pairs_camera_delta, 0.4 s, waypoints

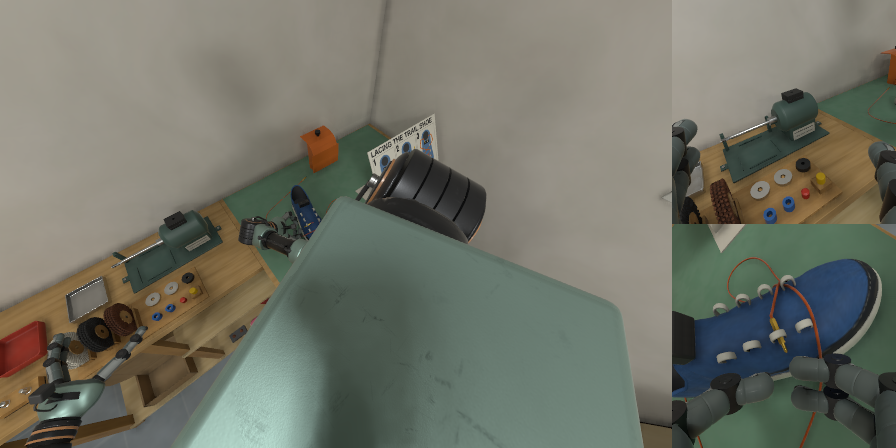R -152 14 901, 47 -4 88, 19 98 -5, 10, tips 0 -15 129, 12 12 130, -12 12 130. L -537 260 514, -20 -71 68, 97 -2 26, 126, tips 0 75 145, 12 -74 147, -12 -74 147. Base. Head -62 57. Camera 1649, 0 -54 -84

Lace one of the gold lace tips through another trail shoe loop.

R: position x=+22 y=+0 z=+29 rotation rx=-0.5 ry=-0.2 rz=+0.2 grip=-1 thumb thumb_x=+0 thumb_y=+2 thumb_z=+0 index index_x=+0 index_y=+1 index_z=+0 middle middle_x=+0 middle_y=+1 middle_z=+0 | L: position x=+0 y=+0 z=+0 rotation rx=+0.0 ry=+0.0 rz=+0.0 | base forward=+0 left=+0 turn_left=+0.0 | head pan=+0.1 tilt=+0.0
